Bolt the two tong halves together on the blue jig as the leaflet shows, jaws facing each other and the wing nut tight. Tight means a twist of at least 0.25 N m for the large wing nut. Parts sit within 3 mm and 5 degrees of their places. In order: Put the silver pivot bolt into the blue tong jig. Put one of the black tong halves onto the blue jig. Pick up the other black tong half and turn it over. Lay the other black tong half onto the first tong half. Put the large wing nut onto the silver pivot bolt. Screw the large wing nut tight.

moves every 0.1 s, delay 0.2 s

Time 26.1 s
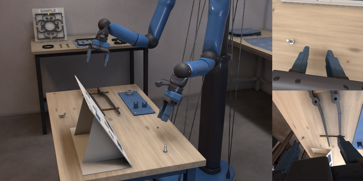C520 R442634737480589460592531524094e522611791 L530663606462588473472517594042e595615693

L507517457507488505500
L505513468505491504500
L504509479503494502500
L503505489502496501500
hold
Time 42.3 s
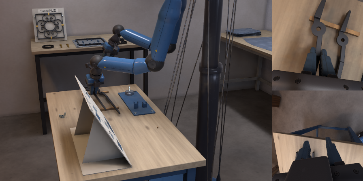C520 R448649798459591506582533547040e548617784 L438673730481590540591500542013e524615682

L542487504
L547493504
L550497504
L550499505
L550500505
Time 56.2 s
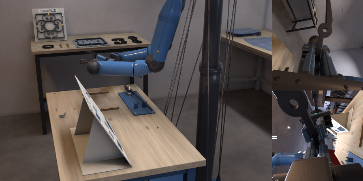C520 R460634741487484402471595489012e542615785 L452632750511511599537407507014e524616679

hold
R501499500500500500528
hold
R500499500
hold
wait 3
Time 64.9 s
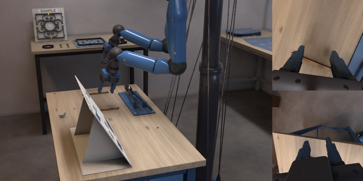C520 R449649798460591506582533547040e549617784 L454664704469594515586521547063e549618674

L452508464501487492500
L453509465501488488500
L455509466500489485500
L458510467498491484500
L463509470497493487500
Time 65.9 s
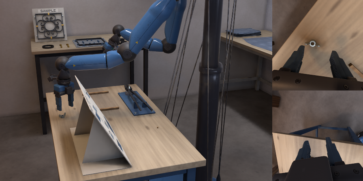C520 R448649798460591506582533547040e549617784 L408673669498600502565500576063e487599672

hold
hold
hold
hold
L499506501500500500493
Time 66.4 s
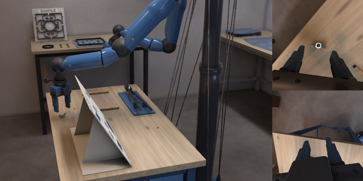C520 R449649798460591506582533547040e549617784 L406674667500600500564500577063e483595672

L498512502
L498518503
L498521503
L498516502
L499509501
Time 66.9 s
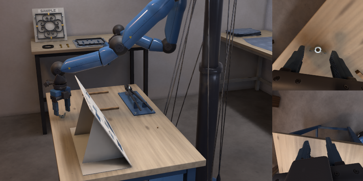C520 R449649798460591506582533547040e549617784 L405680668500600500564500577056e480592672

L500504500
hold
hold
L501500500
hold
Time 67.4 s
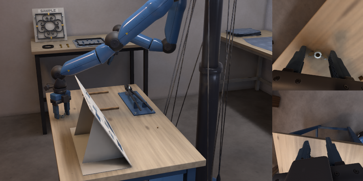C520 R449649798460591506582533547040e548617784 L405684668500600500564500577056e475587672

hold
L500500500500500500460
L500500500500500500460
L500499500500500500460
L501499500500500500460
L501500500500500500490
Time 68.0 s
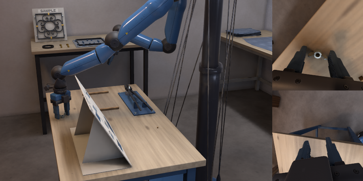C520 R448649798460591506582533547040e549617784 L405684668500600500564500577046e475587672

L500500500500500500490
L499496500500500500490
L500490500
L502482502
L506473505
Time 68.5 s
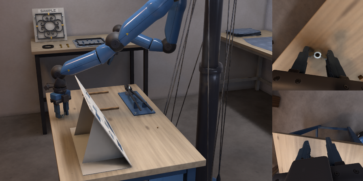C520 R448649798460591506582533547040e549617784 L405683668500600500564500577043e475587672

L512468512
L519469521500501501500
L525474530500502504500
L529482539501504508500
L532488545502505512500
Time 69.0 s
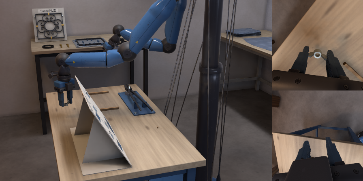C520 R448649798460591506582533547040e548617784 L411668675497600500565502576042e490600675

L534492548503506516500
L535494549504507517500
L537495549505508515500
L539495548505509511500
L541497546504509506500
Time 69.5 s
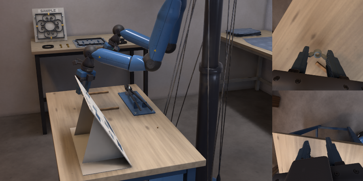C520 R449649798460591506582533547040e548617784 L429662700472596506570516569042e520615680

L544499544502510500500
L548501541499511493500
L551502539495511488500
L553503537492511485500
L553504535491512484500
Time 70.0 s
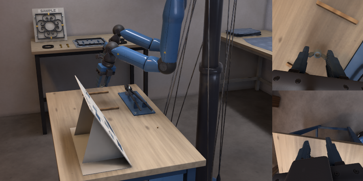C520 R449649798460591506582533547040e548617784 L453661724473595513582516555042e538618678

L553505533492512486500
L549505531493511489500
L542507527495509492500
L533509522497506495500
L521509516
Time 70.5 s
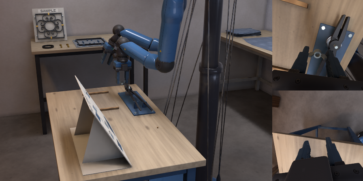C520 R449649798460591506582533547040e548617784 L481663742497600501593502536042e536617683

L511507510
L505505505
hold
hold
L500500500
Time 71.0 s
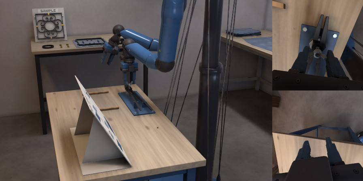C520 R449649798460591506582533547040e549617784 L489667748500600500595500532042e537617684

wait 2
L500500500500498500500
L500501500500494500500
L499503500500492500500
L499504500500492500500
L500504500500495500500
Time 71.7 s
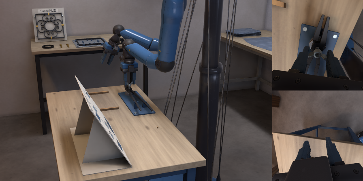C520 R449649798460591506582533547040e549617784 L489668748500600500593500536042e537617684

L500504500500498500500
L500504500
L500504500
L500504500
L501503500
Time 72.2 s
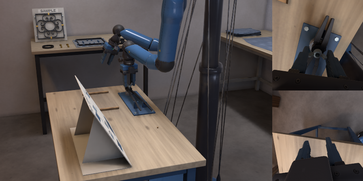C520 R449649798460591506582533547040e549617784 L489670748500600500590500544042e537617684

L501502500
hold
hold
L500502499500525500500
L501502499500550500500
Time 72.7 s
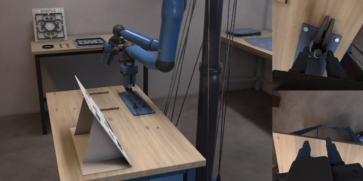C520 R449649798460591506582533547040e549617784 L489671748500600500590500544042e537617684

R500500500 L501502499499558500500
L500502499499559500500
L500502499500559499500
L500502499500559500500
L500502499499560500500
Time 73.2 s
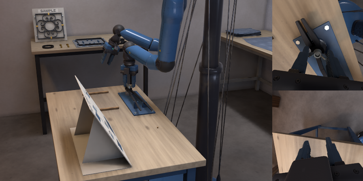C520 R449649798460591506582533547040e549617784 L489671748500600500589500455042e537617684

L500502499499560500500
L500502498500560500500
L500502498500560500500
L499502499499559500500
L499502499499559500500
